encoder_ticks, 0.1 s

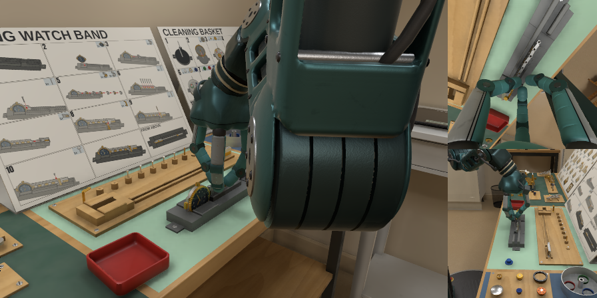R joints 73 -2 115 32 -86 132, 229 -292 53, 2 -2 -100, -94 35 -2, 10, tips 0 -10 150, 13 7 152, -13 7 152. Torso joints 779. Base. Camera 88 206 295, 25 -90 -35, -96 -28 3
2883,2024,3359,2409,1073,3552,10,0,-10,150,13,7,152,-13,7,152,779,0,0,2048

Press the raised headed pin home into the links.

2879,2030,3362,2397,1053,3566,21,0,-27,157,13,7,152,-12,8,152,778,0,0,2048
